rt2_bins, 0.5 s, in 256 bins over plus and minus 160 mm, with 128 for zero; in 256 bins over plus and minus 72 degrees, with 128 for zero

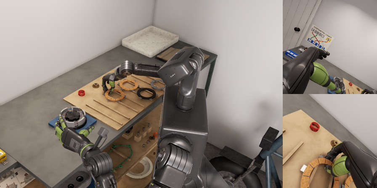R 403 -513 27, 2 -1 -100, 87 -49 3, 12, tips 15 32 124, 24 59 126, 6 60 126, -10 40 66, -21 39 60. L 407 107 304, 16 -96 -24, -97 -10 -24, 96, tips 15 12 123, 21 -106 124, 4 -106 125, -13 -107 122, -28 -104 102. Base. Camera 135 987 1107, 4 -81 -58, -99 -11 9

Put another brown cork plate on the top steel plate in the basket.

0 128 128 128 128 128 128 255 130 141 123 127 122 126 127 123 126 128 128 126 129 128 126 128 128 128 128 128 128 0 128 128 128 128 128 128 128 128 128 128 128 128 128 128 128 128 128 128
